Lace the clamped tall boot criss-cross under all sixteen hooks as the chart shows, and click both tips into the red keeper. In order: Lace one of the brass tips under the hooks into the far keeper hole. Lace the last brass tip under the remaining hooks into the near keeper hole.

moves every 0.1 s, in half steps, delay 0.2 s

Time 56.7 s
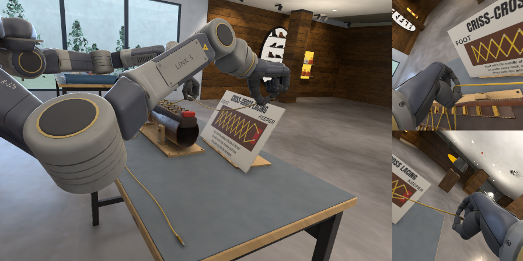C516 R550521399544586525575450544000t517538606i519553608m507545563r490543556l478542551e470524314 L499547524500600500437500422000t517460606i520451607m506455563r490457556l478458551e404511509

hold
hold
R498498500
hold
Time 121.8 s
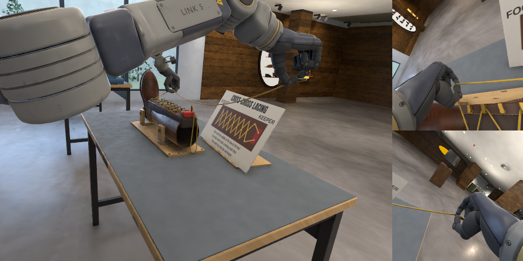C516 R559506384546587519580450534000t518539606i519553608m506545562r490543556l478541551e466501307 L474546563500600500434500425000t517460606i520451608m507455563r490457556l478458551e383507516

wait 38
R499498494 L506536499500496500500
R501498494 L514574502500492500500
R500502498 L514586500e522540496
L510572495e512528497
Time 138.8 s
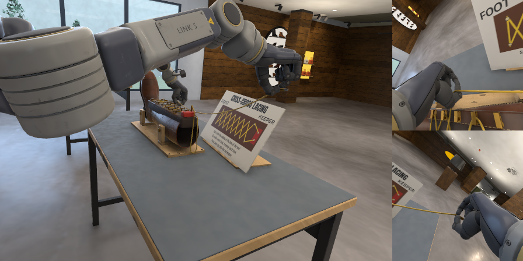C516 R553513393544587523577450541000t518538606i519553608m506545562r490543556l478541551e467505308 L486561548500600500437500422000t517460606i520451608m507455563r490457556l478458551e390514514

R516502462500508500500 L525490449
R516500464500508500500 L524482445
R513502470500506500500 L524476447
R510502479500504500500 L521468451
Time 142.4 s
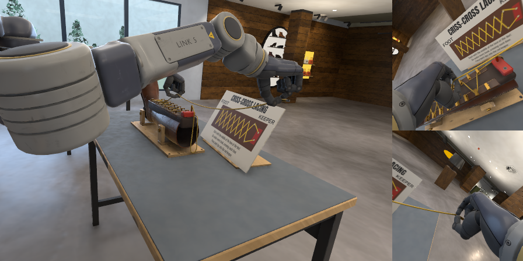C516 R554520391544587523577450540000t518538606i519553608m506545562r490543556l478541551e467508307 L483543511499600500416499446000t517460606i520451608m507455563r490457556l478458551e384508516

R467500550500492498500e510500519 L531520579502466500500
R469502548500494500500e513500525 L521526568502468500500
R481496528e508494515 L510514541502480498500
R491500509 L502508514502492498500
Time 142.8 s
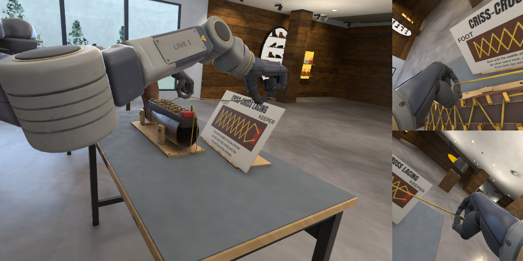C516 R548520401543587525574450544000t518538606i519553608m506545562r490543556l478541551e468509309 L493546528499600500432499426000t517460606i520451608m507455563r490457556l478458551e395507513

L496500500
hold
hold
hold
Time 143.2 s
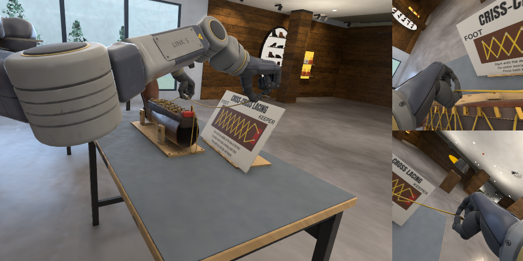C516 R547520404543587526574450545000t518538606i519553608m506545562r490543556l478541551e469508311 L494547531500600500437500422000t517460606i520451608m507455563r490457556l478458551e398508512

hold
hold
hold
hold
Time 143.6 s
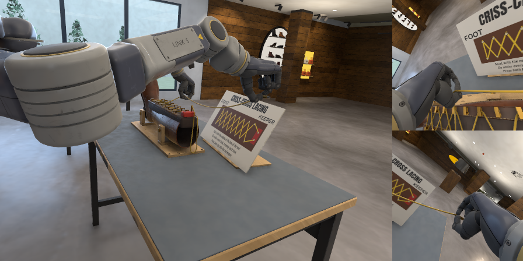C516 R547520404543587526574450545000t518538606i519553608m506545562r490543556l478541551e469508311 L494547531500600500437501422000t517460606i520451608m507455563r490457556l478458551e398508512

hold
hold
hold
hold
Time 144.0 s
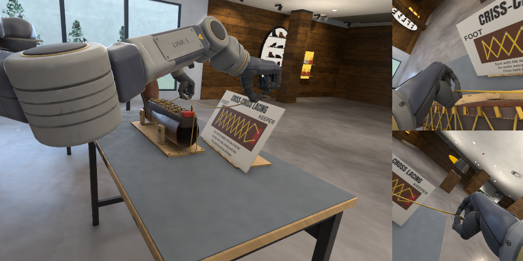C516 R547520404543587526574450545000t518538606i519553608m506545562r490543556l478541551e469508311 L494547531500600500437501422000t517460606i520451608m507455563r490457556l478458551e397508512

hold
hold
hold
hold
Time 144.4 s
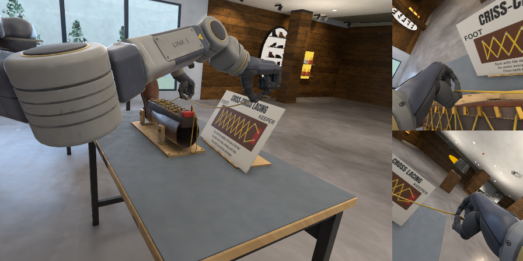C516 R547520404543587526574450545000t518538606i519553608m506545562r490543556l478541551e469508311 L494547531500600500437501422000t517460606i520451608m507455563r490457556l478458551e397508512

hold
hold
hold
hold
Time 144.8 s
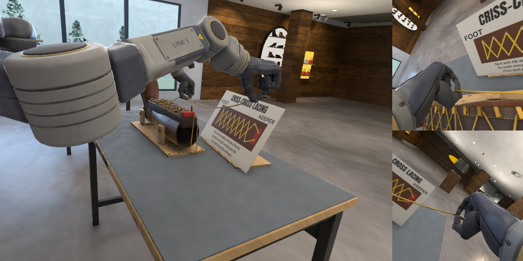C516 R547520404543587526574450545000t518538606i519553608m506545562r490543556l478541551e469508311 L494547531500600500437501422000t517460606i520451608m507455563r490457556l478458551e397508512

hold
hold
hold
hold
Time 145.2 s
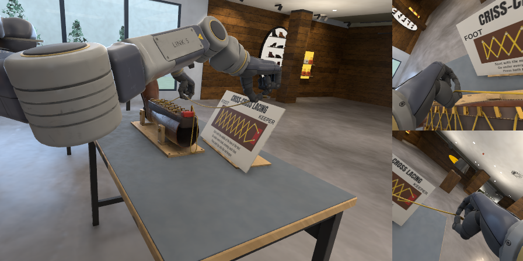C516 R547520404543587526574450545000t518538606i519553608m506545562r490543556l478541551e469508311 L494547531500600500437501422000t517460606i520451608m507455563r490457556l478458551e397508512

hold
hold
hold
hold
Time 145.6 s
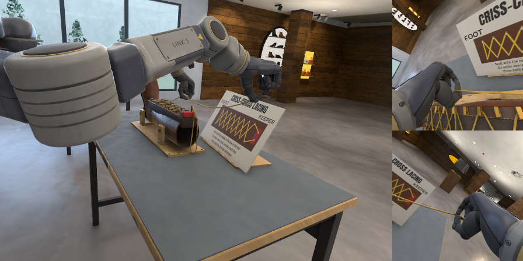C516 R547520404543587526574450545000t518538606i519553608m506545562r490543556l478541551e469508311 L494547531500600500437501422000t517460606i520451608m507455563r490457556l478458551e397508512

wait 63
R496500504 L503530506
R493502509 L505562511
R491504513 L505578508
R491502511 L506570497500500500500
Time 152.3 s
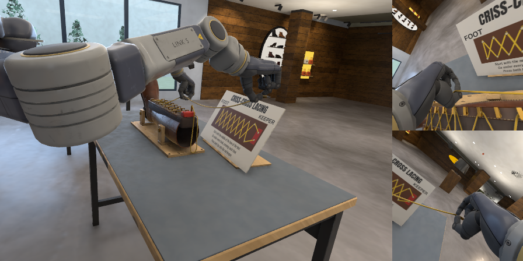C516 R547520404543587526574450545000t518538606i519553608m506545562r490543556l478541551e469508311 L494550532501600501437501422000t517460606i520451608m507455563r490457556l478458551e398509512

R499500494 L514540478
R509500475 L520508460e527498487
R514502466 L525490449
R515502468 L524482445
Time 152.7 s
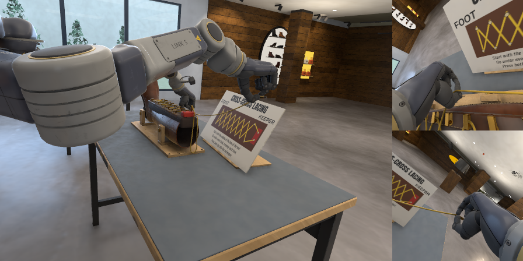C516 R546521406543587526574450545000t518538606i519553608m506545562r490543556l478541551e470509312 L496564531500600500437500422000t517460606i520451608m507455563r490457556l478458551e400517511

R513502474500502500500 L522478447
R510500479500504500500 L521468451
R504500485 L514448458500506500500
R503502490500502500500e502502500 L500432466500514500500e506464497
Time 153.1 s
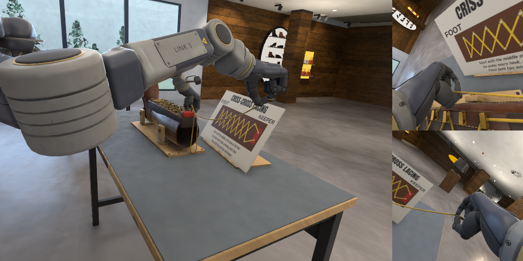C516 R550521399543587525574450544000t518538606i519553608m506545562r490543556l478541551e468510309 L502561520500600500437500422000t517460606i520451608m507455563r490457556l478458551e406515508

R501502492 L476432462500522500500
R499500492500502500500 L455442457500528500500
R498500498 L437460455498532500500
R496500504 L423476456498534500500e433500531
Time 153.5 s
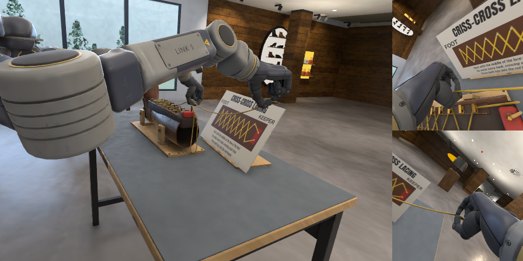C516 R551522397543587525575450543000t518538606i519553608m506545562r490543556l478541551e468510308 L502548512500600501430501428000t517460606i520451608m507455563r490457556l478458551e406508508

R491502513500498500500e502496504 L413492461498536500500e423506531
R484500522500496500500e505496508 L406500470500536500500e414518527
R476500535500496500500e510500517 L402506483500534500500e406524526
R471502547e513502525 L401510495498534502500
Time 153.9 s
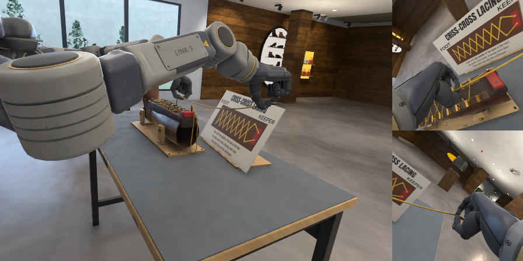C516 R551523398543587525575450543000t518538606i519553608m506545562r490543556l478541551e468510308 L487543502501600501415501448000t517460606i520451608m507455563r490457556l478458551e390508514

R468504554e513500527 L408518506498536502500
R467502552 L423530510498534500500
R476502535 L449548508498520500500
R488500517 L472564503
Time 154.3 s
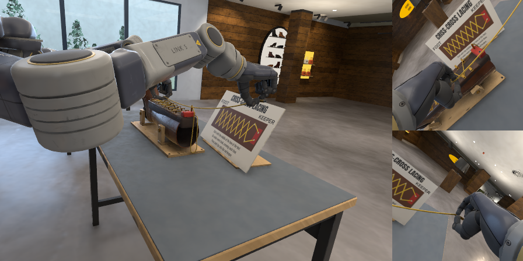C516 R545523407543587526575450544000t518539606i519553608m506545562r490543556l478541551e470510313 L466545500500600501404501472000t517460606i520451608m507455563r490457556l478458551e369514518

R493504509 L487574495
R493504507 L497570488e493536493
R501502494 L509542475
R512500477 L520510460
